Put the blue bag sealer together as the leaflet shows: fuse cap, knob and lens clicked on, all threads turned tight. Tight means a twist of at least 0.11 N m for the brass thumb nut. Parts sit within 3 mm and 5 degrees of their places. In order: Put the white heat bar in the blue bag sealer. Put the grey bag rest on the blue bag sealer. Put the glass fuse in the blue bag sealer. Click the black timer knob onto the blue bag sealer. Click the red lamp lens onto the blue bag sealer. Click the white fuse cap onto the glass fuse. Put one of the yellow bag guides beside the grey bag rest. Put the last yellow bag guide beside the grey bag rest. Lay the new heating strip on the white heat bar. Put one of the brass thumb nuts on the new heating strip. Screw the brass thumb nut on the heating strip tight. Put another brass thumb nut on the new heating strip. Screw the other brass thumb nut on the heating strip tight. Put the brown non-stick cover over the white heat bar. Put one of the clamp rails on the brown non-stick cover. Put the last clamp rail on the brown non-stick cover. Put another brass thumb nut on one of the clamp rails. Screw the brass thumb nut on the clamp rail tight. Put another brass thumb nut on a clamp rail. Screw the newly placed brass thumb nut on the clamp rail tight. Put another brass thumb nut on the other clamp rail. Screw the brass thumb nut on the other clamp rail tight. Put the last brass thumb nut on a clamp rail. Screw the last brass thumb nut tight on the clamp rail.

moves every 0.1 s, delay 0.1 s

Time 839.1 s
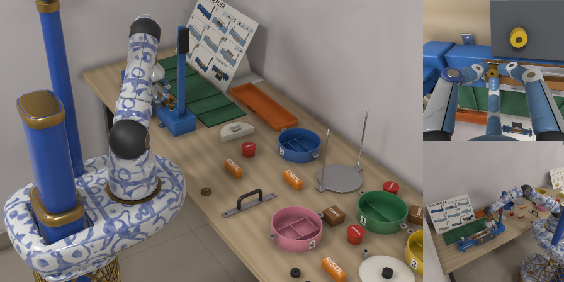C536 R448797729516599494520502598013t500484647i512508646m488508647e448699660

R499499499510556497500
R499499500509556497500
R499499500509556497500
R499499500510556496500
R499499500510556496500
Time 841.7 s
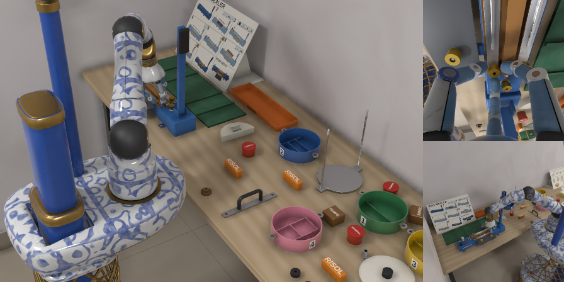C536 R448797729517599496597484520023t500481646i517511647m484512646e439697659

R500500500491450503500
R500500500492450503500t500499500m500499500
R500500500492450502500
R500500500491450502500m500499500
R500500500491450503500
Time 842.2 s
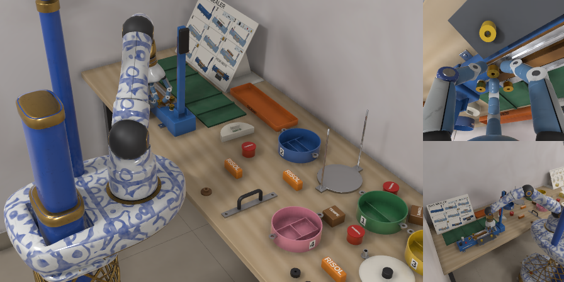C536 R448797729516599496537498593024t500480646i518510647m483511646e446697660

R501500500491450503500e517504501
R500500500491450502500i500500499
R500500500491450502500i500500499
R500500500491450503500
R500500500492451503500
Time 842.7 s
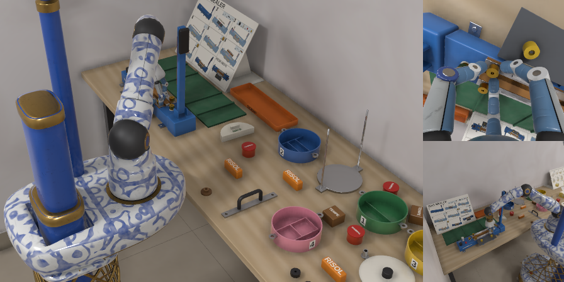C536 R448797729516599496444513582024t500480646i518510646m483510646e454699660

R500500500492450503500
R500500500491450502500
R500500500492453502500
R500500500495472501500
R500500499498491500500
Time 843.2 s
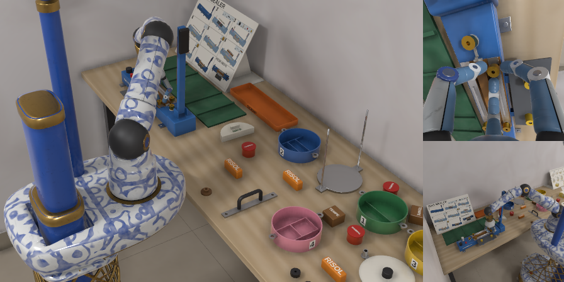C536 R448797729516599495402516512024t500480646i518510646m483510646e459701660

hold
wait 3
R500499500t500504500i497498500m503497500
R500499500501503500500
R500500500502512500500t500504500m504497500
R500500500504523499500t500499500i497498501m504498500
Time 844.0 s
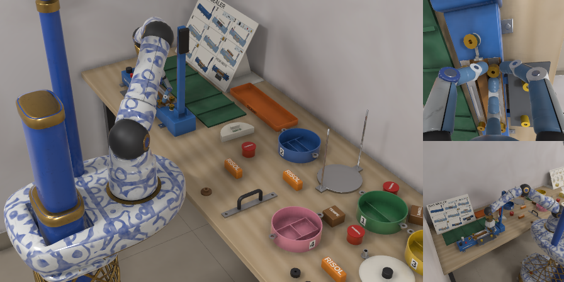C536 R448797729516599495403517516018t500483647i516509646m485508646e458701660

R499500500507537498500i501500501m504498500
R499500500509549497500t500503499i498499499m502498499
R500499499509554497500t500509497i494497496m505496496
R500499499509554498500t500512495i490494494m509493494
R500499500509554497500i491495495
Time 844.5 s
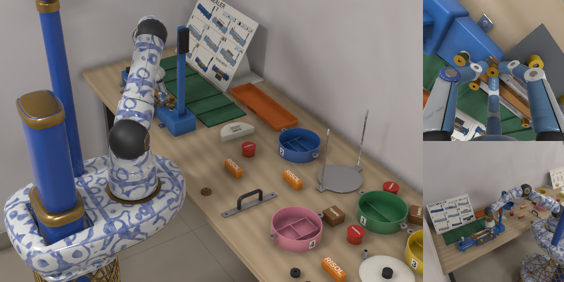C536 R448797729516599496448512584015t500483647i514508646m488508646e452699660

R499499500510555497500t500509496
R499499500510555497500m508492494
R500499500509555497500m509491494
R500499500509555497500e490499500
R499499500510554497500
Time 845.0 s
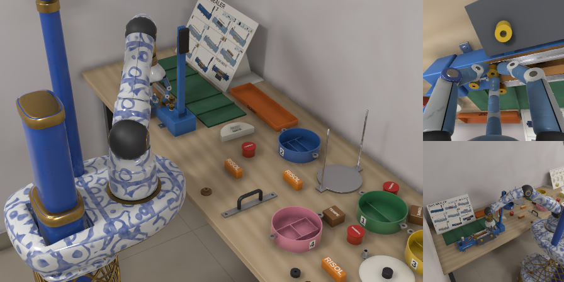C536 R448798729516599495549497587014t500485646i513507645m488509646e445698660

R499499500510555497500
R499499500510555497500
R500499500510555497500
R500499500509554497500
R500499500509554496500t500506497i492496496m510489492
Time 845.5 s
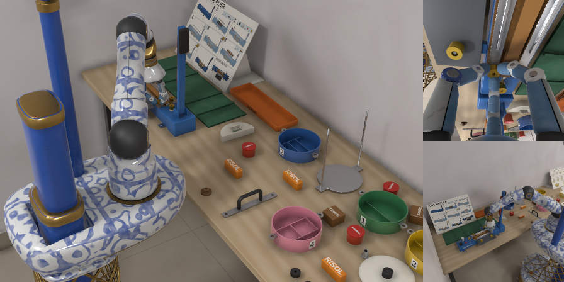C536 R448798729516599495599484498014t500486646i513507645m487509647e437698660

R499499499509555496500
R499500499509555497500
R500500500509551497500
R499499500505531498500i491498496m509490494
R499500500502510499500
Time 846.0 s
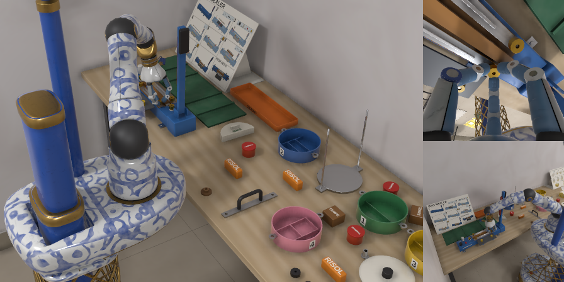C536 R448798729516599495551487415014t500485645i514507646m487508646e431699660

hold
hold
R499499499t500505498i493498497m507492496
R499499499499496500500t500502500i498499499m502497499
R500499500497487501500t500499500i501500500m499500500
